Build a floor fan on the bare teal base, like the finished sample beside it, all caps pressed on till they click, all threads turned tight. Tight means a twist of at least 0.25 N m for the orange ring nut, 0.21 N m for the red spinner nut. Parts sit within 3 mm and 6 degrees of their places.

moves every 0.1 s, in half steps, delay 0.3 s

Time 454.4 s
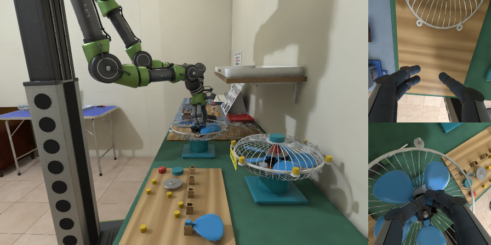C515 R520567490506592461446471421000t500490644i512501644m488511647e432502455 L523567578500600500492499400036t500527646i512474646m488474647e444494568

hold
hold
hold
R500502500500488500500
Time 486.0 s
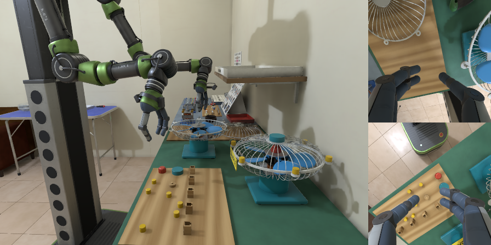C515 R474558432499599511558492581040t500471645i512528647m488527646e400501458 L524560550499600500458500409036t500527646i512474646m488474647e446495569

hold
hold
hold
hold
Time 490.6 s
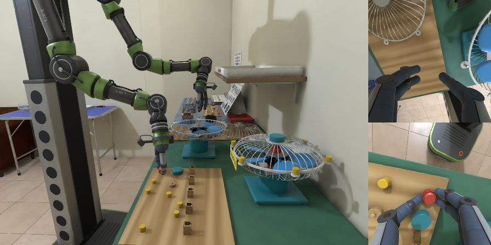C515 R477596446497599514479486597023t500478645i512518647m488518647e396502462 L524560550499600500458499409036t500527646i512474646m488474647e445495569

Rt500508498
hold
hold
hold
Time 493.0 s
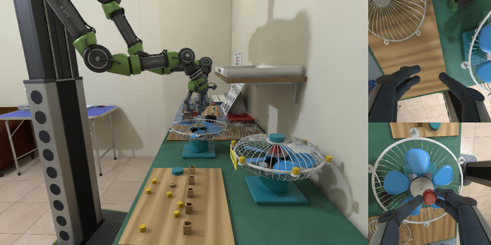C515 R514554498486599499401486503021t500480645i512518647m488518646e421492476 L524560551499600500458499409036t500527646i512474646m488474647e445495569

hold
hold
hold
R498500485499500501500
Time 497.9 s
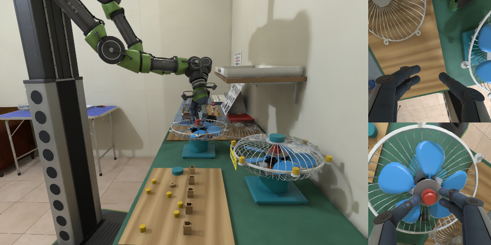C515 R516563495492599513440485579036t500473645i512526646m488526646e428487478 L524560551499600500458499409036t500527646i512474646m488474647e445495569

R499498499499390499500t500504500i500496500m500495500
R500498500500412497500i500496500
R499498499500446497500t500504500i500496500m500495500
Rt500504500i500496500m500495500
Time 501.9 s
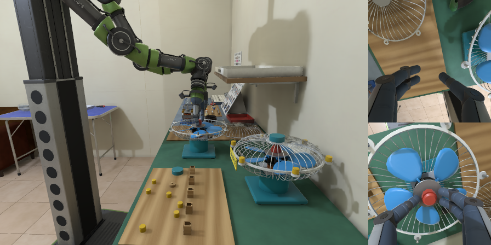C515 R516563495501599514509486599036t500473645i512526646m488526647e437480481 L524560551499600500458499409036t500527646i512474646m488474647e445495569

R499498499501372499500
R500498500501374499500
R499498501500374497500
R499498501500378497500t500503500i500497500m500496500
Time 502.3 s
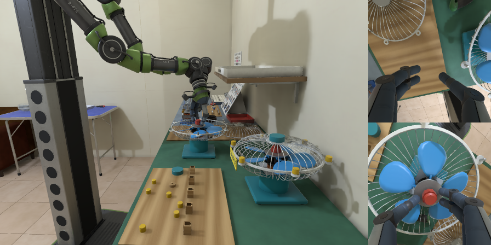C515 R516563495491599511438485577036t500473645i512526646m488526646e429487478 L524560551499600500458499409036t500527646i512474646m488474647e445495569

R497500500500392497500t500504500i500496500m500495500
R500498500500414497500i500496500m500495500
R499498499499448499500t500504500i500496500m500495500
R499498499500476500500t500504500i500496500m500495500
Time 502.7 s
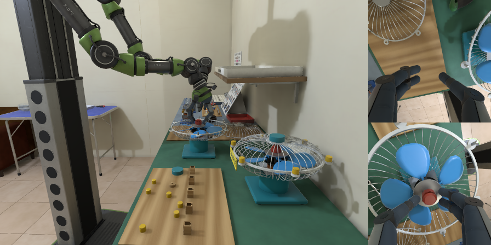C515 R516563496486599503402486516032t500475645i512524646m488523646e424490475 L524560551499600500458499409036t500527646i512474646m488474647e445495569

Ri500496500m500495500
R497498497500502500500t500504500i500496500m500501500
R497498497500524500500t500502499i500498499m500497499
R497498497500550500500t500507498i500495498m500493498
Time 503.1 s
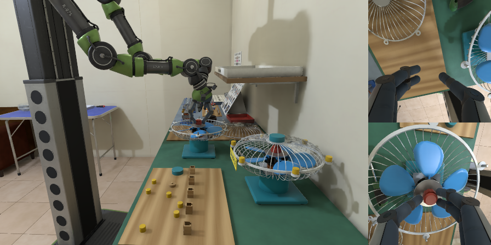C515 R516563496486599499401486493024t500479645i512520646m488519647e423491475 L524560551499600500458499409036t500527646i512474646m488474647e445495569

R496500496500582500500t500509497i500494498m500491497
R496498496500606500500t500507498i500496499m500494498
R496498496500622500500t500508498i500495499m500493498
R496498496500628500500t500507498m500494498
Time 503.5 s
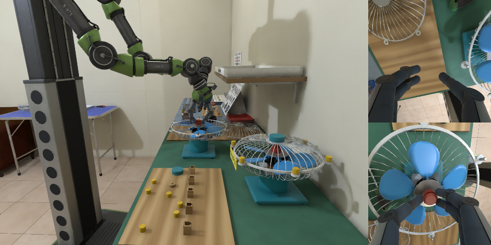C515 R516563495486599503403486518021t500480645i512519646m488518646e424490475 L524560551499600500458499409036t500527646i512474646m488474647e445495569

R494498497499630499500t500509497m500493498
R493498496499630499500t500508497m500494498
R493498496497628500500t500509497i500494498m500493498
R494498497499628501500t500510497m500492498
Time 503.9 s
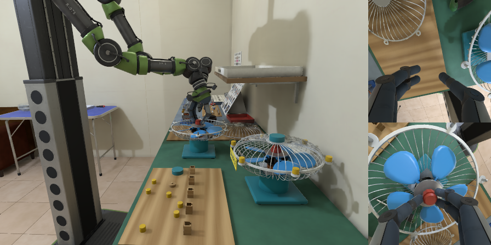C515 R516563495491599512441485579021t500480645i512518646m488517646e429487478 L524560551499600500458499409036t500527646i512474646m488474647e445495569

R493498499500628500500t500507498i500496499m500494498
R493498499500628500500
R493498499500628500500t500508498i500495499
R494496500501626501500t500507498i500496499
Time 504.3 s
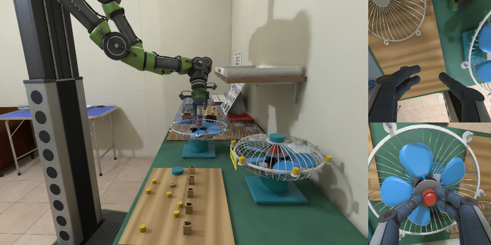C515 R516563495502599514514486598021t500480645i512518646m488517646e437480481 L524560551499600500458499409036t500527646i512474646m488474647e445495569

R494496500501610501500
R494496500500586503500t500505499i500497499m500495499
R494498500499550501500t500502500i500499500m500498500
R496498499500514500500t500499500i500501500m500501500
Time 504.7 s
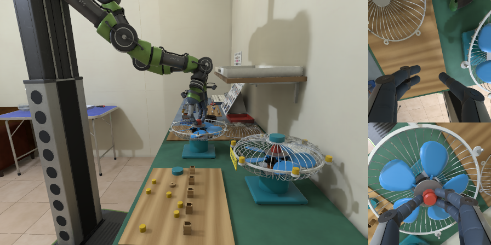C515 R515563495511599509577486563021t500480645i512518646m488518646e444473481 L524560550499600500458499409036t500527646i512474646m488474647e445495569

R496498499501478499500t500498500i500502500m500502500
R497498497501448499500t500497500i500504500m500504500
R498498496500416500500t500496500i500505500m500504500
R498496496500394500500t500495500i500505500m500507500
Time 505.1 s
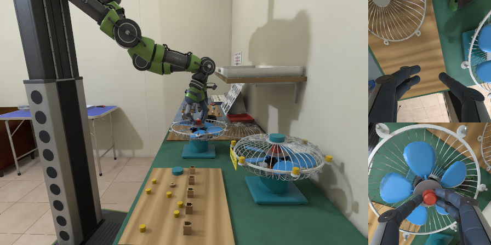C515 R515563495512599507586486549024t500478645i512520646m488519647e446472481 L524560551499600500458499409036t500527646i512474646m488474647e445495569

R498496496500380500500t500497500m500505500
R498498496499374499500i500502500
R500498497499372499500
R499498499499372499500
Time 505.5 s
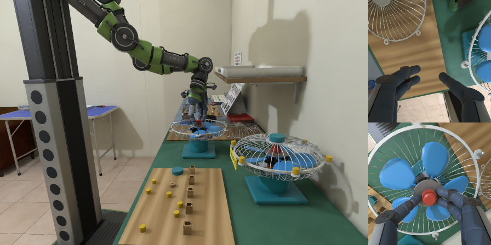C515 R516563495506599513546486588035t500473645i512525646m488525647e441477481 L524560551499600500458499409036t500527646i512474646m488474647e445495569

R499498499500374500500
R499498499500374500500
R499498499499374499500
R500498500500374497500
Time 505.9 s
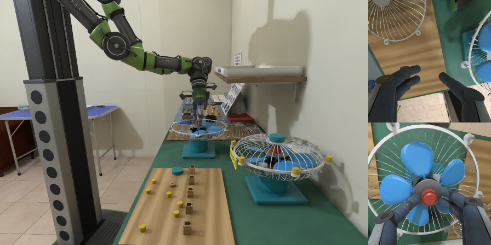C515 R516563495496599514472485595036t500473645i512526647m488526647e432484480 L524560551499600500458499409036t500527646i512474646m488474647e445495569

R500498500501374499500
R500498500501376499500t500504500i500496500m500495500
R499500499500392497500i500495500m500494500
R499498499500414497500t500504500m500494500
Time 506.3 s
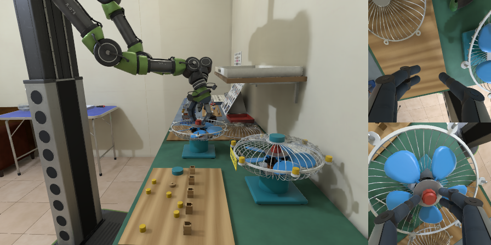C515 R516563495487599507414485549036t500473645i512526647m488526647e426489477 L524560551499600500458499409036t500527646i512474646m488474647e445495569

R499498499500448497500t500504500i500495500m500494500
Rt500504500i500495500m500494500
Rt500504500i500495500m500494499
R496498499500502500500t500502499i500498499m500497498
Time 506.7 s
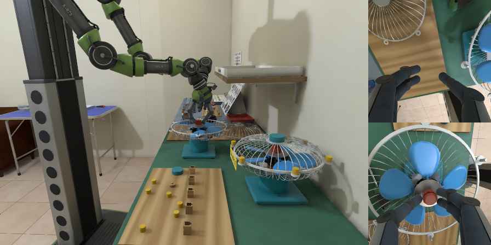C515 R516563495486599499401486496025t500478645i512521647m488520647e423491475 L524560550499600500458499409036t500527646i512474646m488474647e445495569

R497500497500524500500t500506498i500495498m500494498
R497500497501550501500t500511496i500492497m500491497
R497498497501582501500t500512496m500491497
R496498496500606500500i500492497m500491497
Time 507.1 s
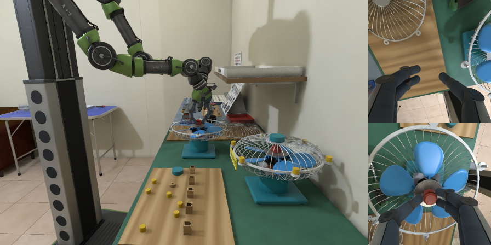C515 R516563495486599499401486497023t500479645i512519646m488518647e423491475 L524560551499600500458499409036t500527646i512474646m488474647e445495569

R496498496500622500500t500509497i500493498m500492498
R496498496497628500500t500511496m500491497
R494498497497630500500i500492498
R494498497497630500500t500508498i500495499m500494498
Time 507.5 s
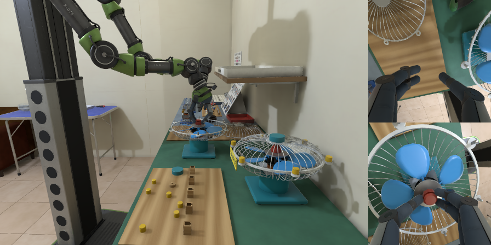C515 R516563495488599508415485551021t500480645i512518646m488517647e425489477 L524560550499600500458499409036t500527646i512474646m488474647e445495569

R494498497500630500500t500509497i500494498m500493497
R494498497500628500500t500510497i500493498m500492498
R493498499500628500500
R493498499500628500500t500511496i500492497m500491497
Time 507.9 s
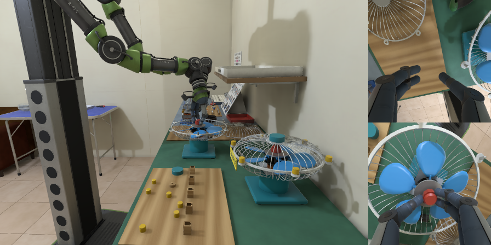C515 R516563495497599514476486596021t500480645i512518646m488517647e432484480 L524560551499600500458499409036t500527646i512474646m488474647e445495569

R493498499500628500500t500510497i500493498m500492497
R493496499500626503500t500508497i500495498m500493497
R494496500500610503500m500493498
R494496500500586503500t500508498m500494498
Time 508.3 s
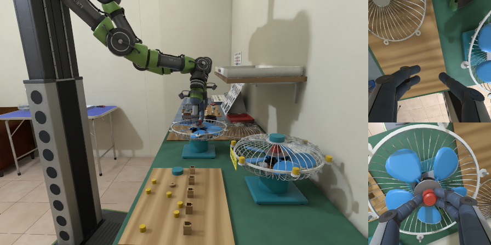C515 R515563495508599512550485586020t500480645i512518646m488517647e441477481 L524560550499600500458499409036t500527646i512474646m488474647e445495569

R494496500500552500500
hold
hold
R496496499500502500500
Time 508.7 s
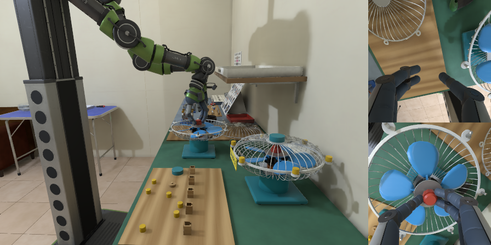C515 R515563495512599506588487546021t500480645i512518646m488518647e446471481 L524560550499600500458499409036t500527646i512474646m488474647e445495569

hold
Ri500494498m500492497
Rt500508497
Rm500493498
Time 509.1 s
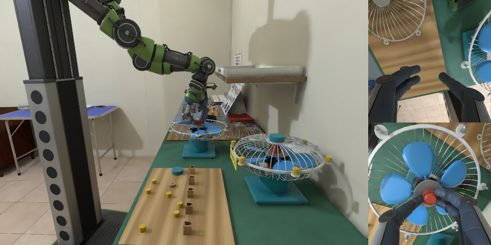C515 R515563495512599506589487543021t500480645i512518646m488518647e446471480 L524560551499600500458499409036t500527646i512474646m488474647e445495569

hold
R494496497
R493494499
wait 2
Rt500509497i500493498m500491497
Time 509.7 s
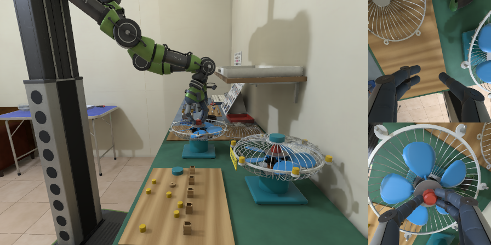C515 R515563495512599506589487543021t500480645i512518646m488518647e446472480 L524560551499600500458499409036t500527646i512474646m488474647e445495569

Rt500510497i500492498m500490497
Ri500491497
R496494499501498499500t500505498i500495498m500495498
R496496499501494499500t500499500i500500499m500499500
R494496497500480500500t500498500i500502500m500501500
R494496497500460500500t500497500i500503500m500503500
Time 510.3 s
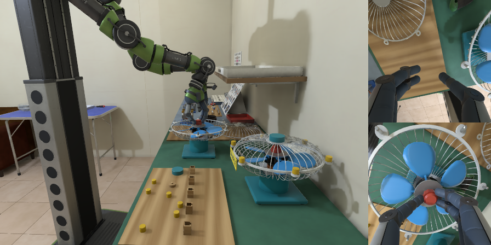C515 R515563495512599506589486543021t500481645i512519646m488518647e445472480 L524560551499600500458499409036t500527646i512474646m488474647e445495569

R497496497500432500500t500496500i500503500m500504500
R498498496500404500500t500495500i500505500m500507499
R498498496500386500500
R498498496500376500500m500503499
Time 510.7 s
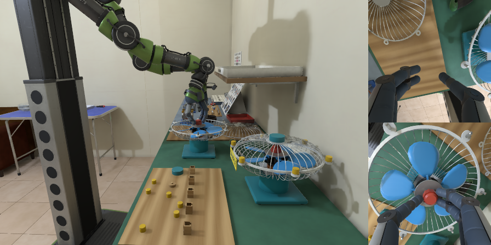C515 R515563495511599509578486561027t500477645i512522646m488521647e444474481 L524560551499600500458499409036t500527646i512474646m488474647e445495569

R500498497500374500500m500501500
R500498497499374499500
R500498497499374499500
R499498499499374499500
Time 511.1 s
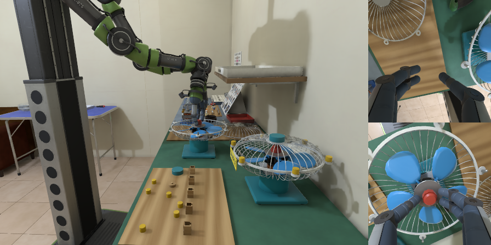C515 R515563495502599514519486597035t500473645i512526646m488526646e437480481 L524560551499600500458499409036t500527646i512474646m488474647e445495569

R499498499501372499500
R499498501501372499500
R500498500501374499500
R500498500500374497500
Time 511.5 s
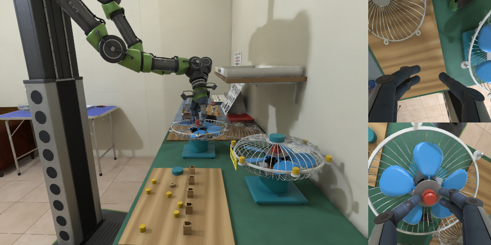C515 R516563495492599512446485583036t500473645i512526646m488526647e429486479 L524560551499600500458499409036t500527646i512474646m488474647e445495569

R499498499500384497500t500504500i500495500m500495500
R499498499500402497500
R499498499500432497500m500495500
R499498499500462500500t500504500i500495500m500495500
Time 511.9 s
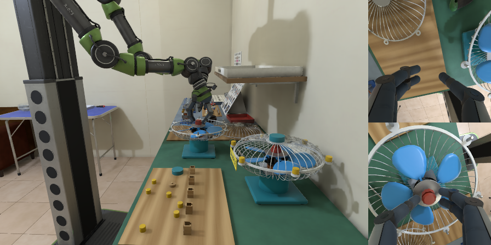C515 R516563495486599504404485523034t500474645i512525646m488526647e424490476 L524560551499600500458499409036t500527646i512474646m488474647e445495569

Rt500499500i500495500m500495500
R497498500500496500500i500495500m500495500
R496498499500512500500i500495500m500495500
R496498499500536500500t500503499i500498499m500498499
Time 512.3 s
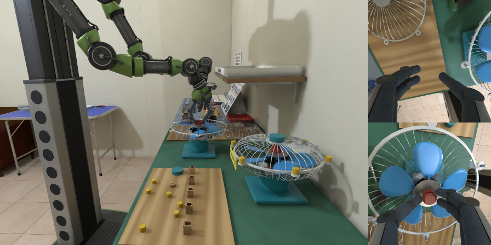C515 R516563495486599499401486493025t500477645i512519647m488519647e423491474 L524560550499600500458499409036t500527646i512474646m488474647e445495569

R497498497500568500500t500508498i500496498m500496498
R497498497500596500500t500512497i500493497m500493497
R497498494499616499500t500512497
R496500496499626499500i500493498m500493498
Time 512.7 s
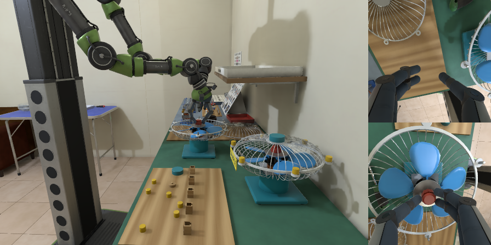C515 R516562495486599502402485511022t500477645i512516646m488517646e423491475 L524560550499600500458499409036t500527646i512474646m488474647e445495569

R494498495499628499500
R493498496499628499500
R493498496500628500500
R493500496500630500500
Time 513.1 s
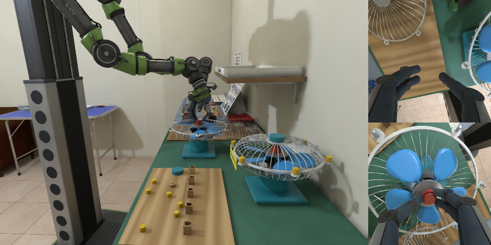C515 R516563495490599511433486573020t500479645i512516646m488516646e427488478 L524560551499600500458499409036t500527646i512474646m488474647e445495569

R493498496499630501500
R491498498499630501500
R491498498499628501500
R493498499499628501500
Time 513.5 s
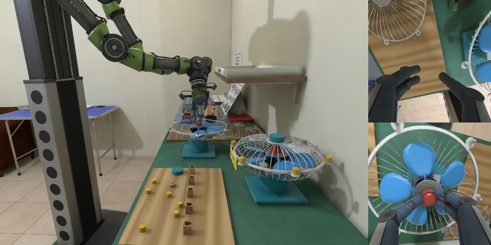C515 R516563495501599515504485599020t500479645i512516646m488516646e435482480 L524560551499600500458499409036t500527646i512474646m488474647e445495569

R493498499499618501500
R492498500501600501500i500491497m500491497
R493498499501568501500t500505499i500495499m500496499
R491498498501532501500t500499500i500499500m500499500
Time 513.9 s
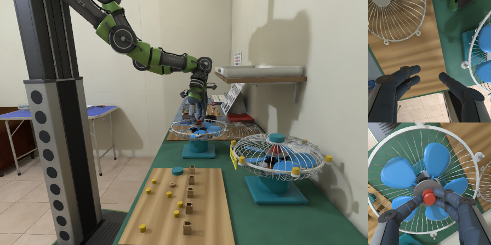C515 R515563495511599509571486569020t500480645i512516646m488517646e443474481 L524560551499600500458499409036t500527646i512474646m488474647e445495569

R494498497500494500500t500498500i500501500m500501500
R494498497500462500500t500497500i500502500m500502500
R497500497500432500500t500496500i500503499m500503499
R498500496500404500500t500495500i500507499m500507499
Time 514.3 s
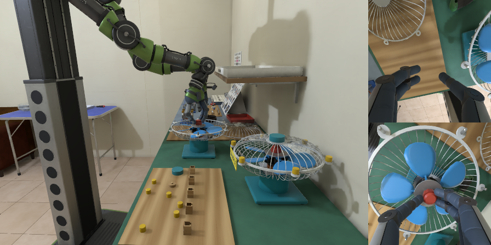C515 R515562495512599506587486546023t500479645i512518647m488519647e445473480 L524560551499600500458499409036t500527646i512474646m488474647e445495569

R500498497501384499500i500507500m500507500
R500496497500374497500i500505500
R500496497499372499500m500502500
R500498497499372499500
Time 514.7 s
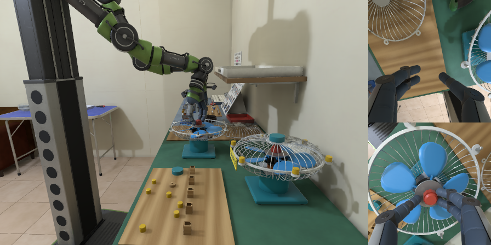C515 R515563495507599512555486583034t500474645i512524646m488525646e441476481 L524560551499600500458499409036t500527646i512474646m488474647e445495569

R500498497499372499500m500499500
R501498499499372499500
R501498499499374499500
R500498500501374499500
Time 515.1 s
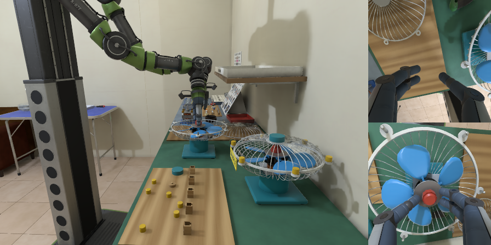C515 R515563495497599514481486597036t500473645i512526646m488526646e433484480 L524560551499600500458499409036t500527646i512474646m488474647e445495569

R500498500501374499500
R499498499501374499500
R499498499500384497500t500504500i500496500m500496500
R500498500500402497500
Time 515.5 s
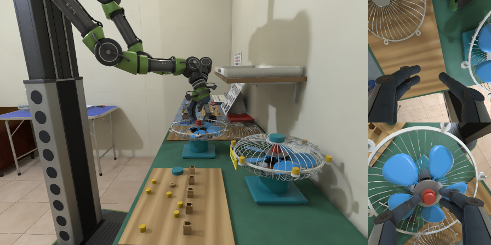C515 R516563495488599508419485557036t500473645i512526646m488526646e426489477 L524560551499600500458499409036t500527646i512474646m488474647e445495569

R499498499500430497500i500496500m500496500
R499498499t500503500i500496500m500496500
R497498500500486500500t500503500i500496500m500496500
R497498500t500503500i500496500m500496500
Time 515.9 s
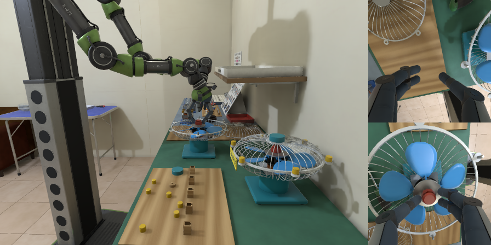C515 R516563495486599500401486499029t500476645i512523646m488522646e423491475 L524560550499600500458499409036t500527646i512474646m488474647e445495569

R496498499500512500500t500498500i500496500m500496500
R497498497500536500500i500496500m500496500
R496498496500566500500i500496500m500495500
R496498496500596500500i500496500m500501500
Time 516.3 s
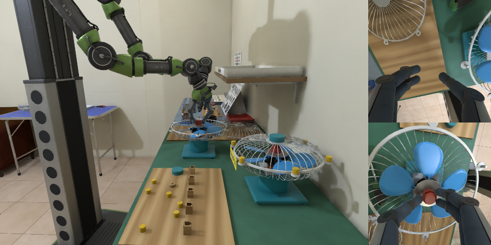C515 R516563495486599499401486495024t500478645i512519646m488518646e423491474 L524560550499600500458499409036t500527646i512474646m488474647e445495569

R497498497500616500500t500502500i500499500m500498499
R498500496500626500500t500506499i500498499m500496498
R497500497499628499500t500509497i500496498m500492497
R496498496499628499500t500510497i500494498m500491497
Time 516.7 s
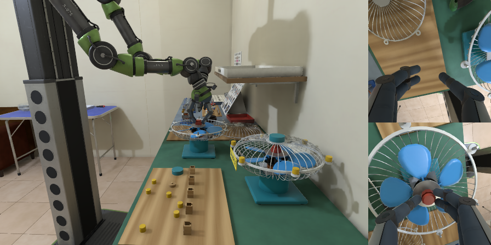C515 R515562495487599507411485543024t500475645i512515646m488517647e424490476 L524560550499600500458499409036t500527646i512474646m488474647e445495569

R496498496499628499500t500507498i500495498m500492498
R496498496499628501500t500505498i500496498m500493498
R494498497499630501500t500505499i500496499
R494498497499630501500t500506498i500495498
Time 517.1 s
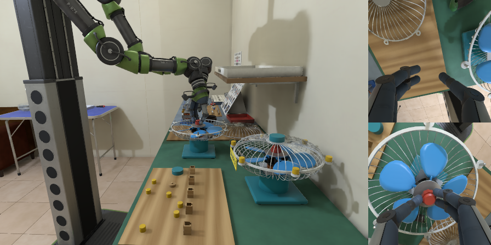C515 R515563495496599514466485593020t500478644i512515646m488517646e430486479 L524560551499600500458499409036t500527646i512474646m488474647e445495569

R493498496499630501500t500508498i500494498m500491497
R493498496500628500500t500509497i500493498m500490497
R491496498500618500500
R491496498500600500500
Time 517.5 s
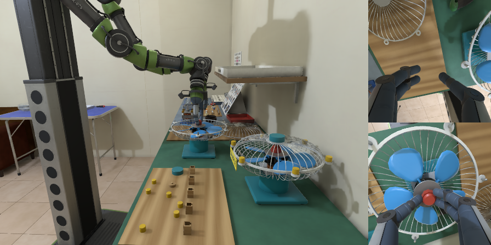C515 R515563495506599513541486590020t500478644i512515646m488517646e440478481 L524560551499600500458499409036t500527646i512474646m488474647e445495569

R493498496500570503500i500492497
R493498496501538501500t500507498m500489496
hold
hold
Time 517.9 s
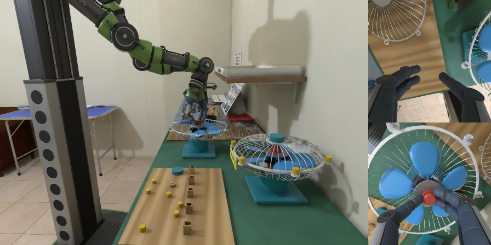C515 R515563495513599506586486549020t500480644i512516646m488517647e444473480 L524560551499600500458499409036t500527646i512474646m488474647e445495569

hold
R494496497500500500500
hold
hold
hold
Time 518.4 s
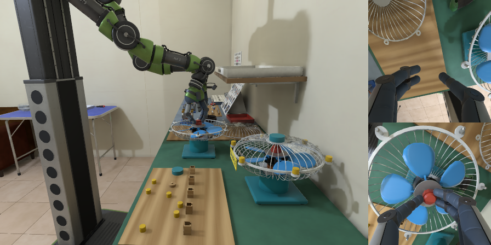C515 R515562495513599506589486543020t500480644i512516646m488517647e445473480 L524560551499600500458499409036t500527646i512474646m488474647e445495569

R494498497501496499500t500505498i500493497m500490496
R494500495503488500500t500502499i500497499m500496499
R494500495501470501500t500499500i500501500m500501500
R494500495501446501500t500498500i500502500m500502500
R496500496500416500500t500496500i500502500m500503500
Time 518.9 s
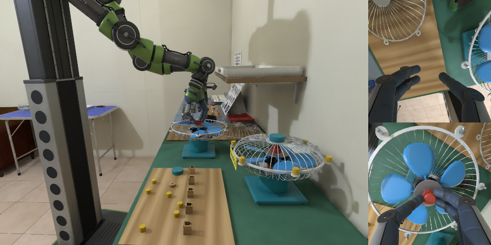C515 R515562495513599506588486545020t500480644i512516646m488517647e445473480 L524560551499600500458499409036t500527646i512474646m488474647e445495569

R497500497501392499500t500495501i500502500m500504500
R499500499501378499500t500496501i500506500m500508500
R499500499501372499500i500507500m500507500
R501498499499372499500i500505500m500504500
